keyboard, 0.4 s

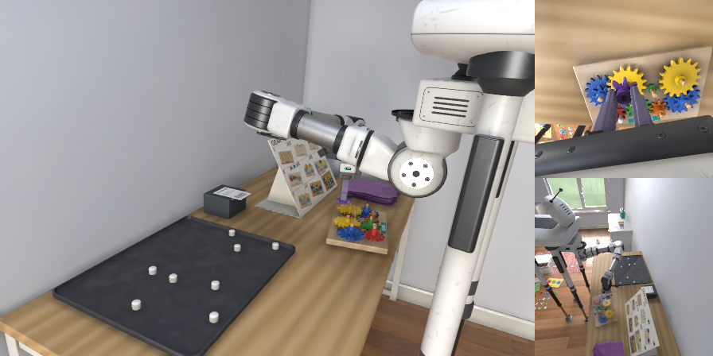R 270 422 1121, 0 100 0, 18 0 98, 21. Base. Camera 553, 2 32 95, 100 -5 0

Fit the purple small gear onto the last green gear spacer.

> d50 f27 w38 q1 x21
